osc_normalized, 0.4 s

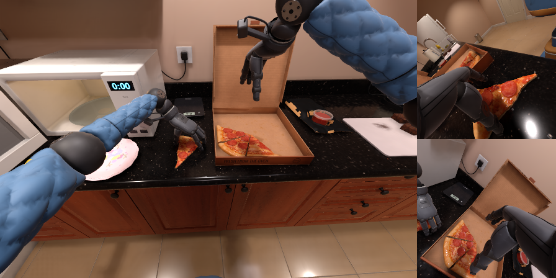R 577 -154 1185, 0 0 -100, 100 0 0, 96, tips 17 -13 122, 29 106 124, 6 107 125, -18 107 121. L 611 54 929, -1 -3 -100, 27 96 -3, 96, tips 17 13 122, 29 -106 123, 6 -107 125, -18 -107 121. Camera 143 -5 1369, 75 -4 -66, -5 -100 0

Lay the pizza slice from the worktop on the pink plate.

[-0.003, -0.001, 0.002, 0.000, 0.000, 0.000, -1.00, 0.000, 0.000, 0.000, 0.000, 0.000, 0.000, 0.000, 0.000, 0.000, 0.000, 0.000, 0.000, 0.003, 0.003, -0.061, 0.000, 0.000, 0.000, -1.00, 0.000, 0.000, 0.000, 0.000, 0.000, 0.000, 0.000, 0.000, 0.000, 0.000, 0.000, 0.000]
